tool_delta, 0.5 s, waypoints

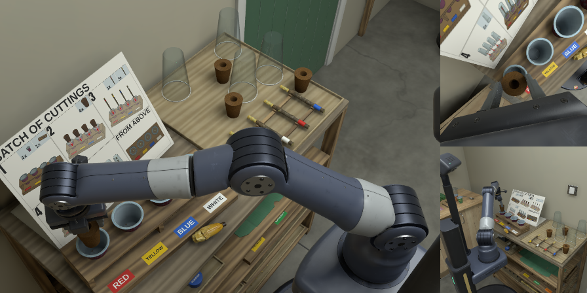R -279 965 535, -5 98 20, 97 -1 25, 52. Base. Camera 1139, 1 79 61, 100 -1 0

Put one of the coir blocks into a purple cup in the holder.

R493499534500500499494 B500500500
